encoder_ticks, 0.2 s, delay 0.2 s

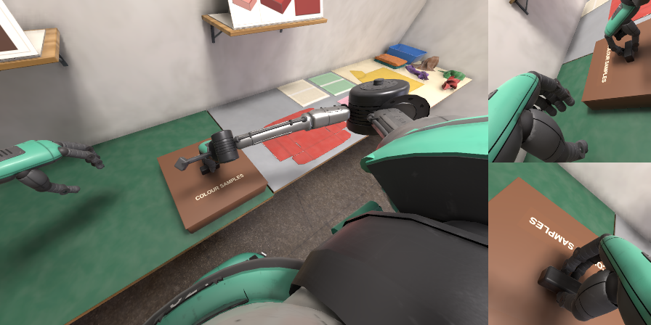R joints 78 53 -100 122 29 -68 85, 452 -122 87, 1 1 -100, 100 1 1, 16, tips 14 30 124, 24 60 126, 5 61 125, -10 43 56, -22 42 51. L joints 31 64 -25 121 -93 56 160, 455 163 227, 13 -20 -97, -54 81 -24, 50, tips 15 -14 124, 21 -79 126, 4 -79 125, -13 -79 122, -28 -82 109. Torso joints 272. Base. Head -30 48. Camera 108 -39 558, 51 -33 -80, -50 -87 5
2941,2645,912,3439,2383,1271,3020,16,14,30,124,24,60,126,5,61,125,-10,43,56,-22,42,51,2403,2772,1769,3424,988,2690,3873,50,15,-14,124,21,-79,126,4,-79,125,-13,-79,122,-28,-82,109,272,0,0,2048,1707,2594

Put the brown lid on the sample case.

2929,2640,908,3428,2370,1279,3024,1,19,64,109,21,42,118,5,46,117,-10,43,56,-21,42,51,2407,2769,1767,3421,987,2692,3873,50,15,-14,124,21,-80,126,4,-79,125,-13,-80,122,-28,-82,109,272,0,0,2048,1709,2594
